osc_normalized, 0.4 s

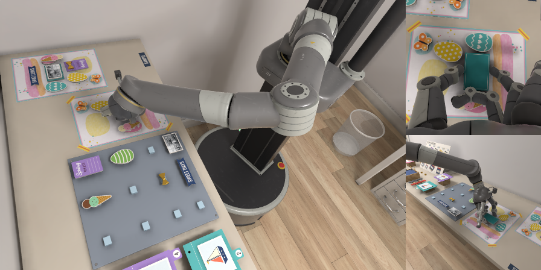R 555 -319 846, -20 -51 -84, -94 34 2, 57, tips 0 -33 176, 30 126 155, 0 47 178, -30 -25 119. Camera 916 242 1631, -52 -31 -80, -69 70 18

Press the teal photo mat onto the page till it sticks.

[0.000, 0.000, 0.000, 0.000, 0.000, 0.000, 0.19, 0.000, 0.000, 0.000, 0.000, 0.000, 0.000, 0.000, 0.005, 0.000, 0.000, 0.000, 0.000]
